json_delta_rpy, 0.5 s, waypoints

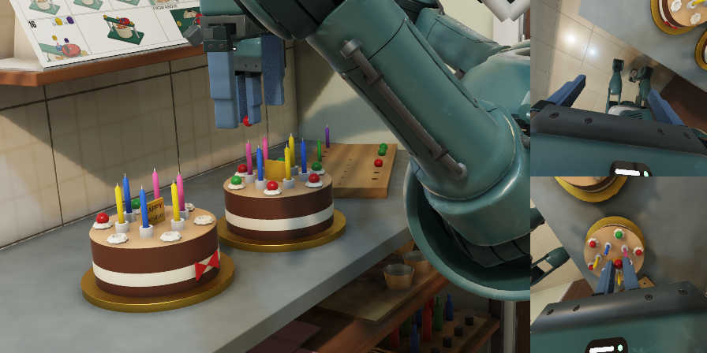R 486 -208 196, 0 0 -100, 94 -35 0, 16. L 307 173 287, 0 0 -100, 0 -100 0, 110. Base. Camera -16 891 427, 39 -88 -27, -92 -38 -6

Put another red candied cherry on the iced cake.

{"right": {"position": {"x": 32.6, "y": 112.4, "z": -45.2}, "rotation": {"roll": 0.3, "pitch": -0.2, "yaw": -0.2}, "grip": 0.12}, "left": {"position": {"x": 0.1, "y": -0.3, "z": 0.2}}, "base": {"forward": 0.2, "left": 0.4, "turn_left": 0.0}}
